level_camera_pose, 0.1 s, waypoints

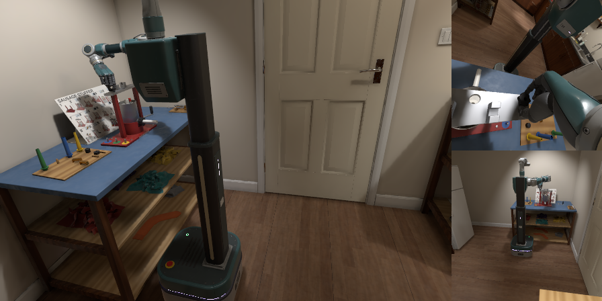R -648 288 1483, 0 100 -2, 74 -1 -67, 17, tips 15 25 124, 15 70 125, 6 43 74, -10 40 66, -22 39 59. Base. Camera 1349, -3 43 90, 100 7 0
R338572621500600498574499433017t500500500i500500500m500500500r500500500l500500500 B500500500

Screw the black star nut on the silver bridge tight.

R338572621501600499574499433012t500503500i500497500l500500499
